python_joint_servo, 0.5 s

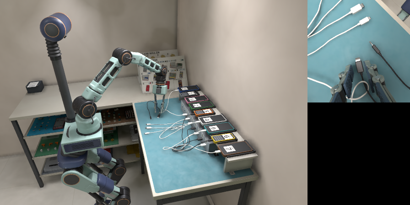R joints -27 46 1 80 -12 71 152, 505 187 51, -16 -30 -94, -88 47 0, 28. Torso joints 292. Base. Camera 191 -1113 871, 18 85 -49, 97 -23 -4
arm.servo_j([-0.467, 0.799, 0.020, 1.399, -0.216, 1.238, 2.646])
arm.gripper.move(0.028)
torso.move(0.292)
base.move(0.000, 0.000, 0.000)

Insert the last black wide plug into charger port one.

arm.servo_j([-0.469, 0.838, 0.013, 1.408, -0.211, 1.188, 2.655])
